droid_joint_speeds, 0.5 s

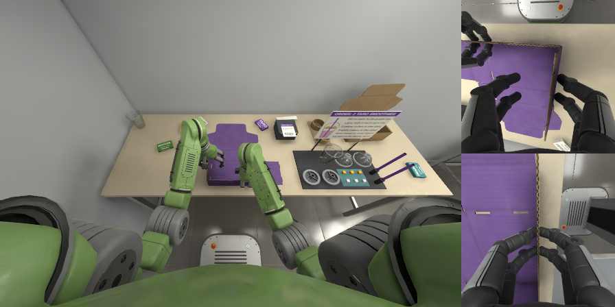R joints -21 -28 62 72 130 134 -29, 402 -72 60, -1 0 -100, -100 -1 1, 0, tips 19 -6 146, 18 6 145, -18 6 145, -18 -6 145. L joints -10 -20 67 66 136 141 50, 468 85 130, 3 -18 -98, -1 98 -18, 58, tips 18 37 146, 18 -37 147, -18 -37 147, -18 37 146. Torso joints 750. Base. Head 0 57. Camera 100 0 784, 54 0 -84, 0 -100 0

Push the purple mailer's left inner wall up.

[0.00, 0.00, 0.00, 0.00, 0.00, 0.00, 0.00, 1.00, 0.000, 0.000, 0.000, 0.000, 0.000, 0.000, 0.000, 0.000, 0.000, 0.000, 0.000, 0.000, -0.19, 0.19, -0.21, -0.07, 0.06, -0.10, 0.26, 0.64, 0.000, -0.008, -0.001, 0.000, 0.021, -0.002, 0.000, 0.019, -0.002, 0.000, -0.018, -0.002, 0.000, 0.000, 0.000, 0.000, 0.00, 0.00]
